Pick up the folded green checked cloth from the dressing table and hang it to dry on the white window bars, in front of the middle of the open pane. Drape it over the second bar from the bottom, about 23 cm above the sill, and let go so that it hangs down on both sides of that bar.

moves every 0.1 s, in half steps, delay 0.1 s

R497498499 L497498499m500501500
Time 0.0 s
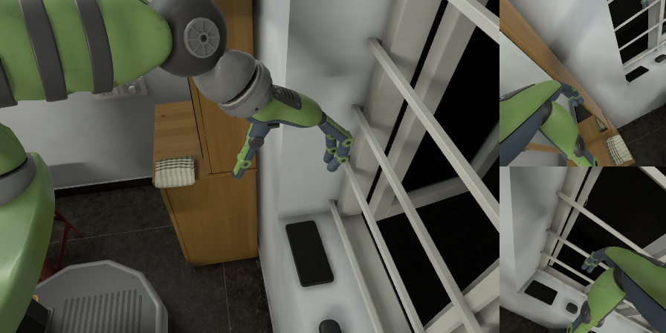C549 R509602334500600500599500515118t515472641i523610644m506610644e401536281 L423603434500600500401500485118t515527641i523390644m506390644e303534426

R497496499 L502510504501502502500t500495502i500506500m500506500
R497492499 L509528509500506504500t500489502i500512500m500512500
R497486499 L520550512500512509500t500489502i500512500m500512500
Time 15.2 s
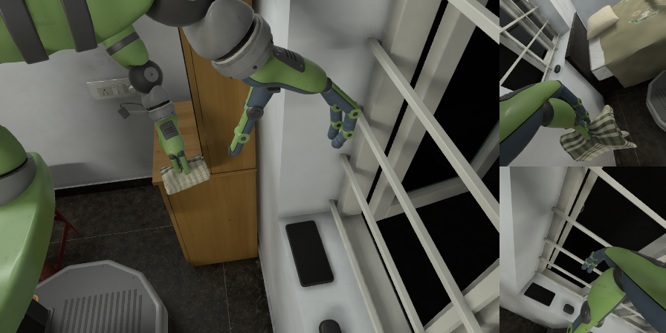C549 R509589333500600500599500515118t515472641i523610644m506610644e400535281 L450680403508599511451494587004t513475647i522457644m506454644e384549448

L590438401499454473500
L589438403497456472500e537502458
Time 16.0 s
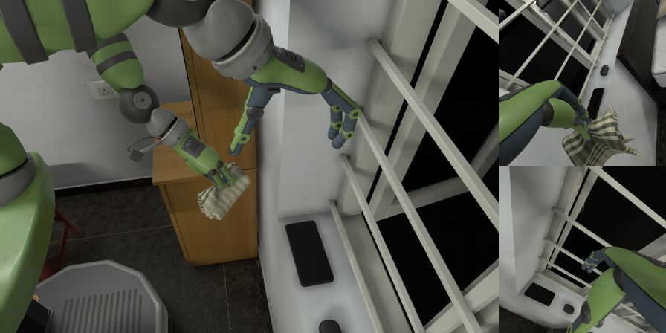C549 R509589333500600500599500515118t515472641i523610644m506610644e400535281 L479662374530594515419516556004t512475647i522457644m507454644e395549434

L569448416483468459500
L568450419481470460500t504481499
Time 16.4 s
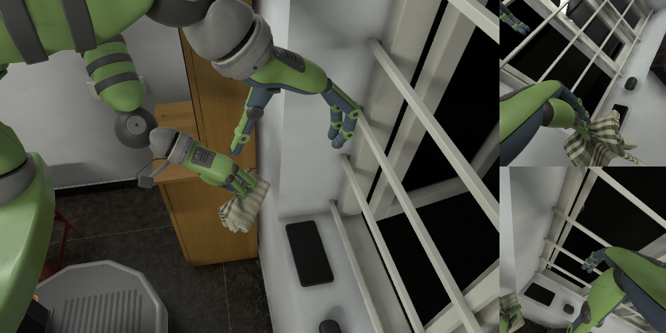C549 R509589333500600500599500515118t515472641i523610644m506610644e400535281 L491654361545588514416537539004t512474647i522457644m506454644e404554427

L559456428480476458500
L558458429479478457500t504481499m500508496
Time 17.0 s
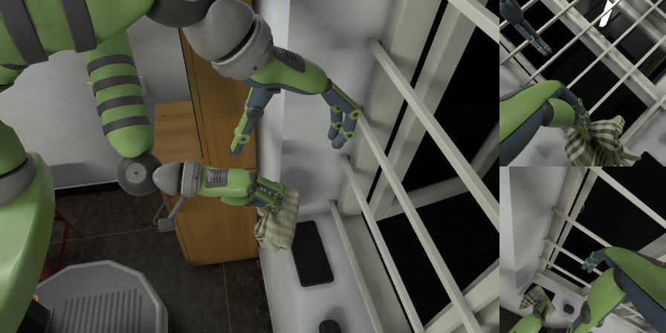C549 R509589333500600500599500515118t515472641i523610644m506610644e400535281 L507644345569572512427567515003t511474646i523457644m507454645e418565414

L562468442479482457500
L563472449479484461500i496512494
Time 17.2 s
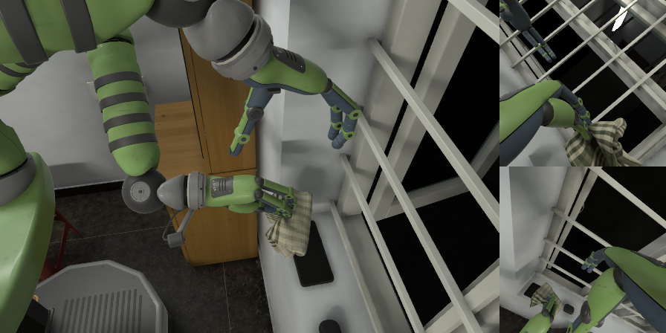C549 R509589333500600500599500515118t515472641i523610644m506610644e400535281 L512641340576564512435576507003t511474646i523458644m507453645e422570409

L563478457482488466500m499509495
L558484469487492475500e529558456
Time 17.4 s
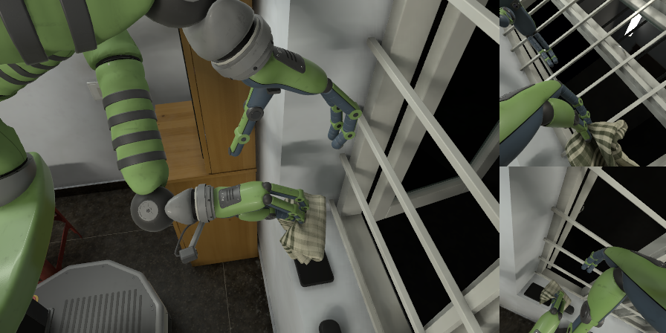C549 R509589333500600500599500515118t515472641i523610644m506610644e400535281 L518638336582556512444583500003t511474646i524458644m507453645e425575403

L551488480493496483500
L533492489497498490500
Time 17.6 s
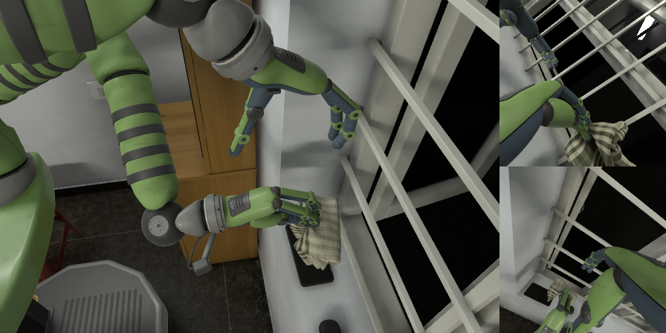C549 R509589333500600500599500515118t515472641i523610644m506610644e400535281 L523637333586550513450587495003t511474646i523458644m507453645e427579398

hold
L506496499
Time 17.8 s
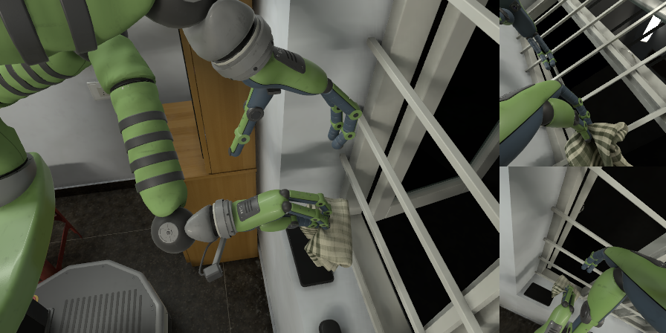C549 R509589333500600500599500515118t515472641i523610644m506610644e400535281 L527636332587548513453588494003t511474646i523458644m507453645e428582397

hold
hold
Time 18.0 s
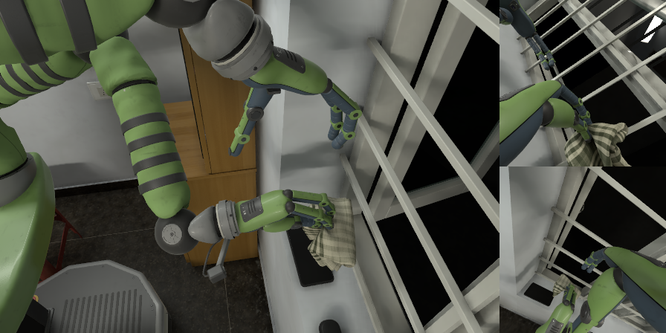C549 R509589333500600500599500515118t515472641i523610644m506610644e400535281 L528636331587547513454588494003t511474646i523458644m507453645e429583396

hold
hold
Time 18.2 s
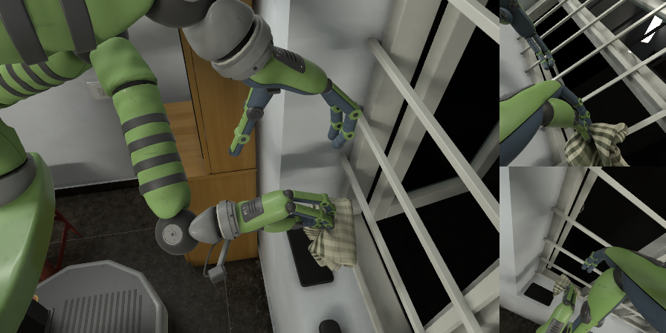C549 R509589333500600500599500515118t515472641i523610644m506610644e400535281 L528636331588547513454588494003t511474646i523458644m507453645e429583396

hold
L496498502
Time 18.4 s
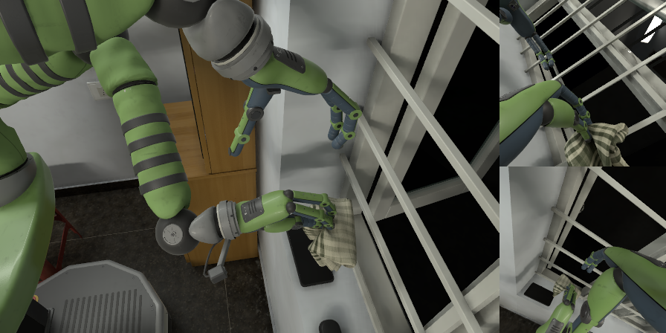C549 R509589333500600500599500515118t515472641i523610644m506610644e400535281 L528636331588547513454588494003t511474646i523458644m507453645e429583396

L496498505
hold
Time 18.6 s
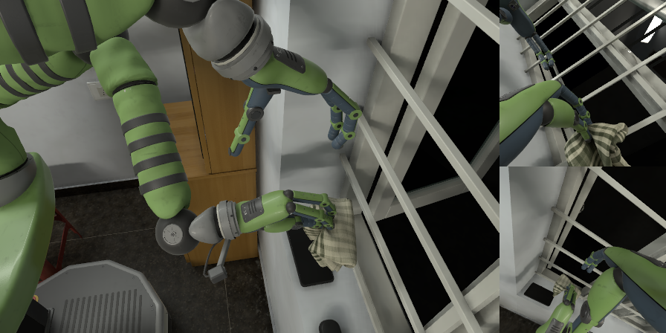C549 R509589333500600500599500515118t515472641i523610644m506610644e400535281 L528636331588547513454588494003t511474646i523458644m507453645e429583396

hold
hold
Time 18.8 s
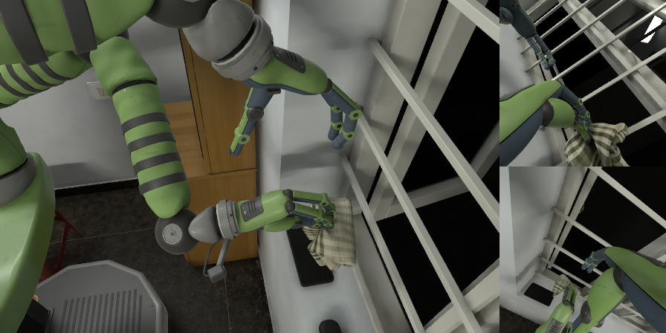C549 R509589333500600500599500515118t515472641i523610644m506610644e400535281 L528636332588547513454588494003t511474646i523458644m507453645e429583396

hold
hold
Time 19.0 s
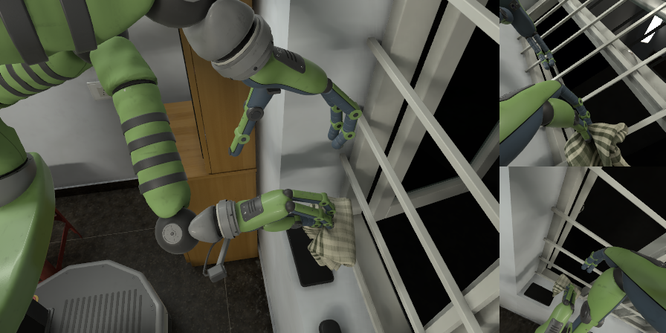C549 R509589333500600500599500515118t515472641i523610644m506610644e400535281 L528636332588547513454588494003t511474646i523458644m507453645e429583397

hold
hold
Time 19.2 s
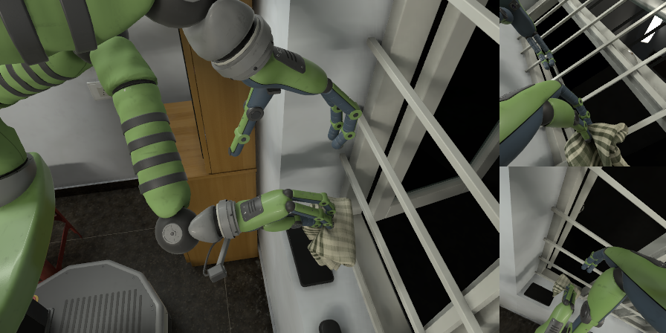C549 R509589333500600500599500515118t515472641i523610644m506610644e400535281 L528636332588547513454588494003t511474646i523458644m507453645e429583397

hold
hold
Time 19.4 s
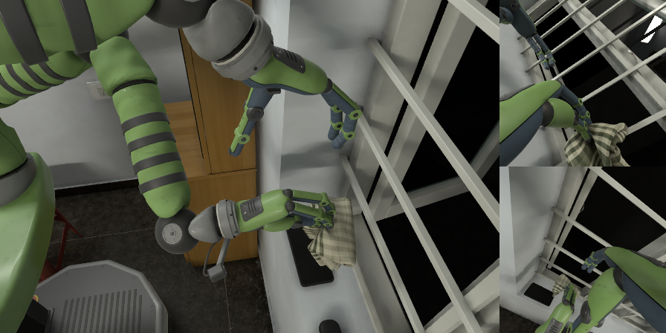C549 R509589333500600500599500515118t515472641i523610644m506610644e400535281 L528636332588547513454588494003t511474646i523458644m507453645e429583397

L515494503
L535492506
L557492510
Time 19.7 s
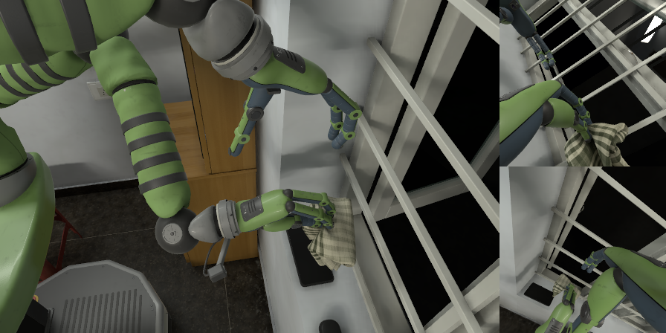C549 R509589333500600500599500515118t515472641i523610644m506610644e400535281 L528636332588547513454588494003t511474646i523458644m507453645e429583397

L572494512
L579500513
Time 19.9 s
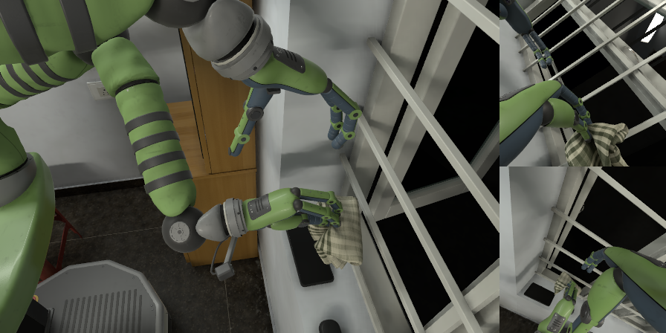C549 R509589333500600500599500515118t515472641i523610644m506610644e400535281 L532635332587547513454588494003t511474646i523458644m507453645e429584396

L579506513
L570516513
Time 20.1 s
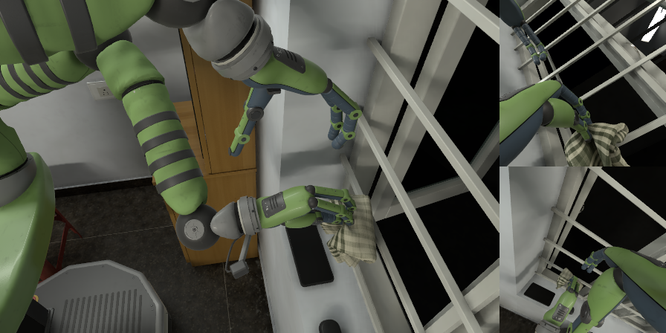C549 R509589333500600500599500515118t515472641i523610644m506610644e400535281 L538635333587547513454588494003t511474646i523458644m507453645e430586395

L560522511
L545530508
